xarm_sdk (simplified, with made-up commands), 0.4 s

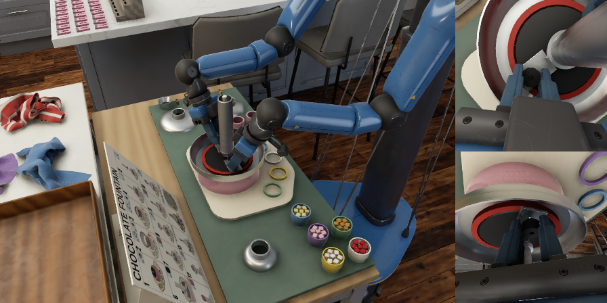R 565 -62 119, -25 39 -89, -85 -53 0, 24. L 560 61 119, 31 -35 -89, -74 -67 1, 24. Base. Camera 845 814 835, -25 -72 -64, -93 36 -3
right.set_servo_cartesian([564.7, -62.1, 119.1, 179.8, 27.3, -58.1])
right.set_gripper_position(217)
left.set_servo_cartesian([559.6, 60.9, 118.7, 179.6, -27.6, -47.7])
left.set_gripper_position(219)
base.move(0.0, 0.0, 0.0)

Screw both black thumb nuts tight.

right.set_servo_cartesian([562.1, -60.7, 118.8, 180.0, 27.1, -106.9])
right.set_gripper_position(0)
left.set_servo_cartesian([564.2, 64.5, 117.3, 179.5, -27.6, -96.4])
left.set_gripper_position(0)
